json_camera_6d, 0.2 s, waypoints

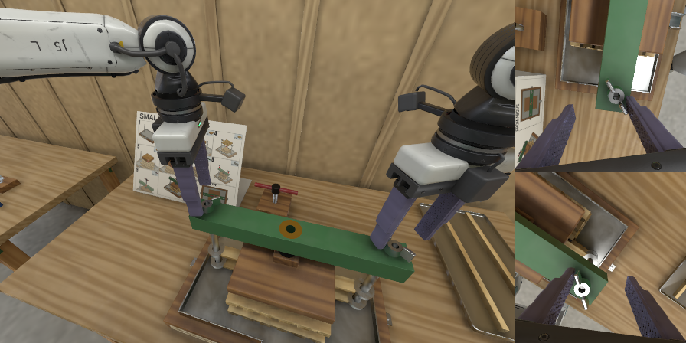R 241 104 345, 0 79 61, 98 -11 14, 75. L -115 45 421, 0 79 61, 0 61 -79, 75. Base. Head 0 38. Camera 1296, 0 -79 -61
{"right": {"position": [0.241, 0.104, 0.345], "rotation": [-0.184, -0.604, 0.775, 0.983, -0.114, 0.145], "gripper": 0.075}, "left": {"position": [-0.115, 0.045, 0.421], "rotation": [1.000, -0.005, 0.002, 0.004, 0.608, -0.794], "gripper": 0.075}, "base": [0.000, 0.000, 0.000], "head": [0.002, 0.662]}

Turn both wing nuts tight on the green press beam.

{"right": {"position": [0.261, 0.095, 0.359], "rotation": [-0.227, -0.598, 0.768, 0.974, -0.140, 0.179], "gripper": 0.075}, "left": {"position": [-0.128, 0.032, 0.439], "rotation": [0.999, -0.031, 0.036, 0.048, 0.607, -0.793], "gripper": 0.075}, "base": [0.000, 0.000, 0.000], "head": [0.001, 0.663]}
